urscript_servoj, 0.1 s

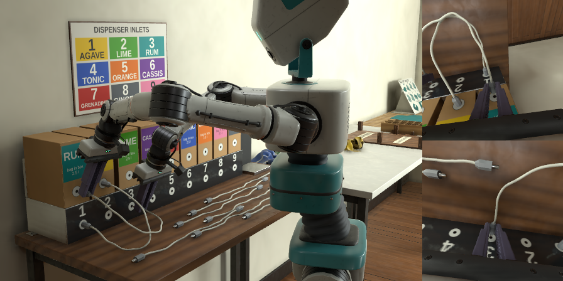R joints 95 0 -112 76 -106 73 -78, 562 5 903, 40 -15 -91, 34 94 0, 16. L joints 108 37 -114 85 -91 58 -152, 637 205 1008, 43 -7 -90, 34 93 9, 16. Torso joints 397. Base. Camera -105 1463 1451, 28 -94 -21, -96 -28 -1
servoj([1.6512, -0.0016, -1.9604, 1.3240, -1.8433, 1.2753, -1.3692]) # right
rq_move(224) # right
servoj([1.8908, 0.6451, -1.9950, 1.4851, -1.5816, 1.0092, -2.6468]) # left
rq_move(224) # left
set_torso([0.397])
set_base([0.000, 0.000, 0.0000])

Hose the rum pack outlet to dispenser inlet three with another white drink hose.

servoj([1.6493, -0.0021, -1.9602, 1.3125, -1.8415, 1.2724, -1.3798]) # right
rq_move(255) # right
rq_move(255) # left
set_base([0.000, 0.000, 0.0002])
